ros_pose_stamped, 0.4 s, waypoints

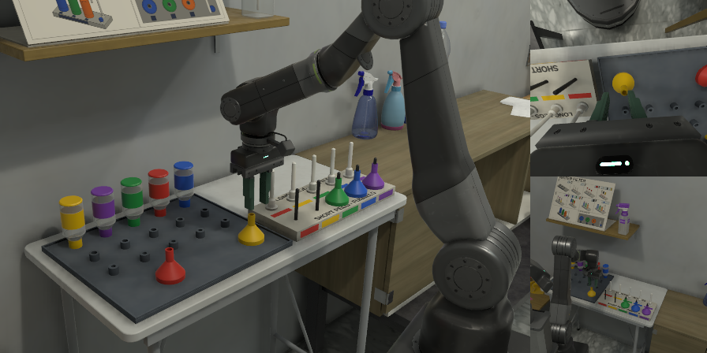R 531 -44 98, 0 0 -100, 18 98 0, 33. Base. Camera -124 902 641, 51 -76 -39, -82 -57 2
pose: {position: {x: 0.5308, y: -0.0436, z: 0.0983}, orientation: {x: 0.092, y: 0.996, z: -0.001, w: 0.000}}
gripper: {position: 0.0329}
base: {forward: 0.0000, left: 0.0000, turn_left: 0.000}

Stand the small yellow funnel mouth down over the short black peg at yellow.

pose: {position: {x: 0.5350, y: -0.0310, z: 0.0892}, orientation: {x: 0.093, y: 0.996, z: 0.001, w: 0.000}}
base: {forward: 0.0002, left: 0.0000, turn_left: 0.000}
